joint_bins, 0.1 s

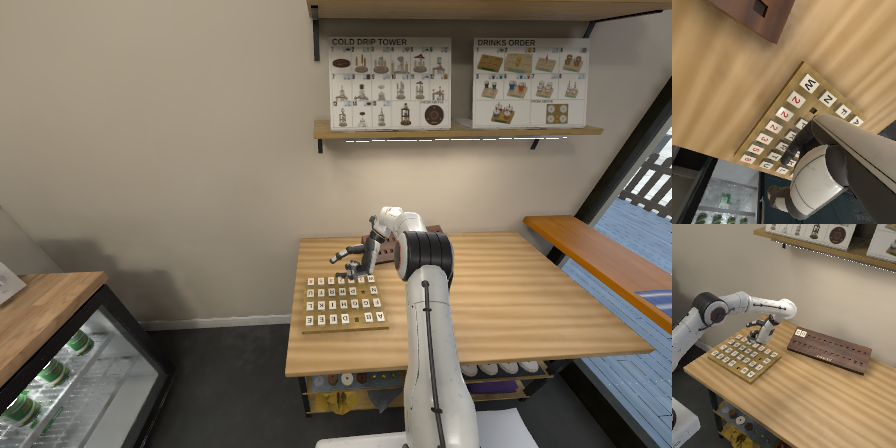R joints 9 53 65 -1 105 45, 698 97 133, -9 96 -28, -30 -29 -91, 25, tips 21 34 177, 21 99 178, 9 62 105, -14 57 94, -30 55 85. Torso joints 520. Base. Camera 31 150 805, 82 -6 -57, -7 -100 0

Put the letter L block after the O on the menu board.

121 125 130 117 134 159 46 128 128 128 128 128 128 128 128 128 128 128 128 128 128 128 128 128 128 128
